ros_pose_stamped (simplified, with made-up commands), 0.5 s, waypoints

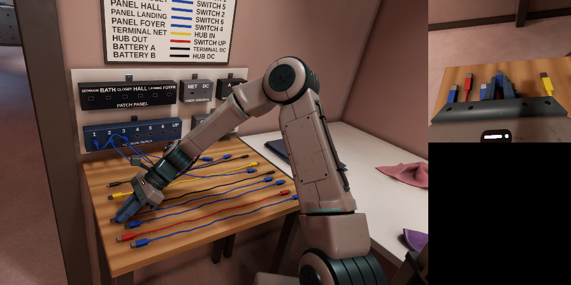R 537 -222 16, 57 41 -71, 57 -82 -1, 14. Base. Camera 300 335 555, 2 -89 -45, -99 -8 11
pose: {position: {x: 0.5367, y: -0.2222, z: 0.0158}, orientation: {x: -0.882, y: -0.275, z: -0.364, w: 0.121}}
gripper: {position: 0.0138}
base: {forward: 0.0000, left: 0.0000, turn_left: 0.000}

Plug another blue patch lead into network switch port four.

pose: {position: {x: 0.5227, y: -0.2486, z: 0.0761}, orientation: {x: -0.916, y: -0.151, z: -0.367, w: 0.068}}
gripper: {position: 0.0000}
base: {forward: 0.0002, left: 0.0000, turn_left: 0.000}
